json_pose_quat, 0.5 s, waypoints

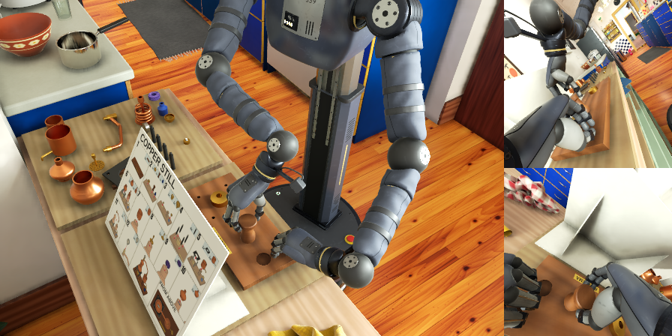R 509 158 893, -1 0 -100, 94 -35 -1, 39, tips 14 17 124, 24 72 125, 5 70 125, -11 42 56, -22 42 51. L 478 265 843, 1 -50 -87, 0 87 -50, 1, tips 15 -40 123, 21 -56 125, 4 -56 126, -12 -57 122, -27 -59 109. Base. Camera 1017 637 1758, -53 -48 -70, -67 74 0
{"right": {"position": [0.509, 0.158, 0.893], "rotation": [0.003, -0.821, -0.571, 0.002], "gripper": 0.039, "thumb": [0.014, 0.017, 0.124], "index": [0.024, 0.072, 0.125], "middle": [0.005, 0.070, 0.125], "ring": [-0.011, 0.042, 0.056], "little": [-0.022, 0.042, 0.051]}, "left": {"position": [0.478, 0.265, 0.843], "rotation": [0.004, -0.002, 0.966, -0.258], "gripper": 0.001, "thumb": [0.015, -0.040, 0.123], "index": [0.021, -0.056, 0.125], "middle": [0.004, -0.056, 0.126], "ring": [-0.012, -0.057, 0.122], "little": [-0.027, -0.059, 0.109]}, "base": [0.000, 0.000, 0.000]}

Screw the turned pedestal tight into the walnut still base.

{"right": {"position": [0.510, 0.165, 0.893], "rotation": [0.002, -0.821, -0.571, 0.005], "gripper": 0.043, "thumb": [0.014, 0.015, 0.124], "index": [0.023, 0.074, 0.125], "middle": [0.005, 0.073, 0.125], "ring": [-0.011, 0.043, 0.056], "little": [-0.021, 0.041, 0.051]}, "left": {"position": [0.476, 0.264, 0.830], "rotation": [0.000, -0.003, 0.966, -0.257], "gripper": 0.022, "thumb": [0.014, -0.018, 0.128], "ring": [-0.013, -0.057, 0.122]}}
